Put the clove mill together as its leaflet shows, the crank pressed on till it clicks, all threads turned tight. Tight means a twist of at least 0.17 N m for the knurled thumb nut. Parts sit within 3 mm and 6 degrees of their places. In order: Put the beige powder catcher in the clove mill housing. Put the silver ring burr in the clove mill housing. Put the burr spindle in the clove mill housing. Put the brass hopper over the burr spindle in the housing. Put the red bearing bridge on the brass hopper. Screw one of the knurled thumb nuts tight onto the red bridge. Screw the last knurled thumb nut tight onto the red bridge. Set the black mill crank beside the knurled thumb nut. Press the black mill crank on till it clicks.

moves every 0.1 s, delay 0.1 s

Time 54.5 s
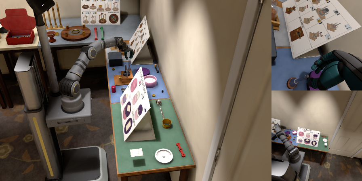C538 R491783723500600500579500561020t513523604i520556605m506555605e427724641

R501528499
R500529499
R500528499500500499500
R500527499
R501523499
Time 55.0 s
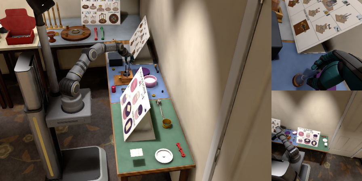C538 R491796723500600500579500561020t513523604i520556605m506555605e427729643

R500515499
hold
R500501500
hold
hold
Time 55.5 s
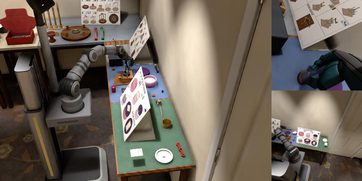C538 R491802723500600500579500561020t513523604i520556605m506555605e428732644

Rt500503500i500497500m500497500
Rt500505500i500495500m500495500
Rt500505500i500495500m500495500
Rt500505500i500495500m500495500
Rt500504500i500495500m500495500
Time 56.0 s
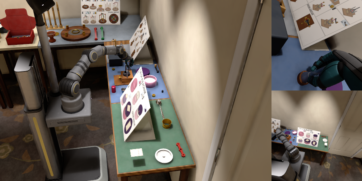C538 R491802723500600500579500561010t513528605i520551605m506551605e428732644

Rt500504500i500495500m500495500
Rt500505500i500494500m500495500
Rt500501500i500499500
Rt501504498i499498498m500499499
Rt501505498
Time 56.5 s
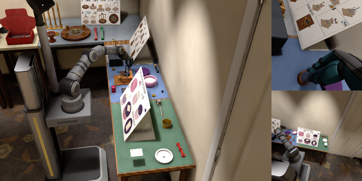C538 R491802723500600500579500561003t513530605i520547606m506545606e428732644

R500497499t501507498i499495499m500498499
R500487499
R502476498
R510466492
R518462484
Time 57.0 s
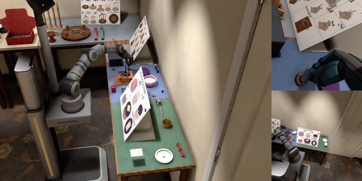C538 R491797722500600500579500561001t513532604i520546606m506544605e427730643

R521460473
R516460463
R508462454
R499467449
R490478449
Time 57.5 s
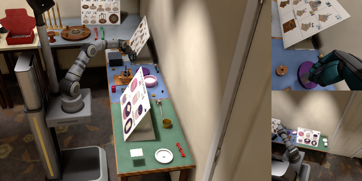C538 R498779706501600500579499561001t513532605i520546606m506544605e427711632

R481488453
R476501462
R474511473
R480519484
R486521493
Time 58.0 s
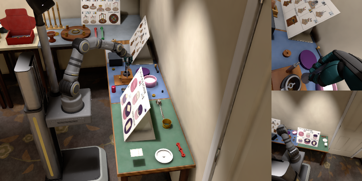C538 R489779691501600500579499561001t513532605i520546606m506544605e420700622

R494515497
hold
hold
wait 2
R501500499505500498500
R500501498509500496500
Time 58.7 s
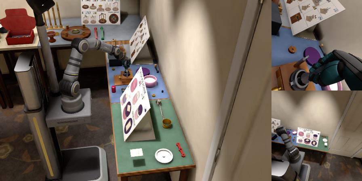C538 R486784690500600500579500561001t513532605i520546606m506544605e419700622

R500502497
R500503498
R501505499501500500500
R501506499
R501506499
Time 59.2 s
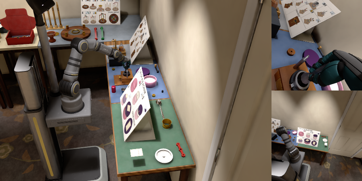C538 R487785690504600508579492561001t513532605i520546606m506544605e419699621

R500506499
R500506500501500500500
R500506499
R500506499
R500506499
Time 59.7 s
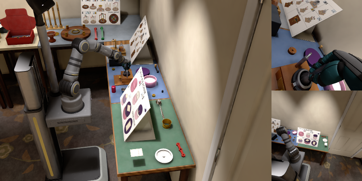C538 R487788690504600509579492561001t513532605i520546606m506544605e420700622

R500507499
R500507499
R501506499
R501504499
R501502499
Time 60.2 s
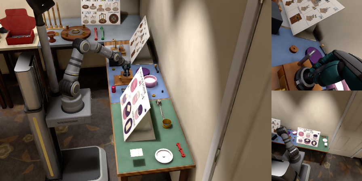C538 R487792690504600509579492561001t513532605i520546606m506544605e421701624

hold
hold
hold
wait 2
R501500498
hold
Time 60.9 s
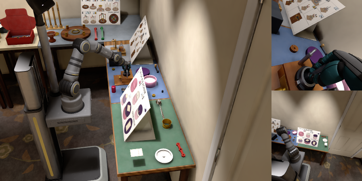C538 R487792690504600509579492561001t513532605i520546606m506544605e421701624

hold
hold
R500500499500501500500t501504499i499496499m500499500
R500500499500502500500t500501500i500499500m500499500
R500500499500501500500t500499500i500501500m500501500
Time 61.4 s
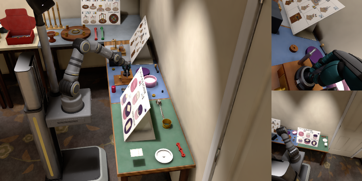C538 R487792690504600509580492560001t513531605i521546606m506544606e420701624

R500500500500499500500t500499500i500501500
R501500499t500498500i500502500m500502500
Rt500497500i499503500m500503500
Rt500495500i499507499m500507500
R501498499t500493500i499508499m500509500
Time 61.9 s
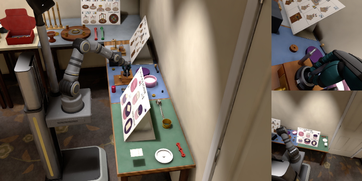C538 R487792690504600509579492561009t512528605i520551606m506548605e421701624

R501489499t500495500i500506499
R501478499i500502500
R501468499
R501464499
R500465500
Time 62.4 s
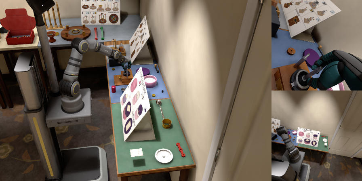C538 R487783690504600509579491561020t512523605i520556606m506555605e419698620

R500470500
R500481499
hold
R501497499
hold
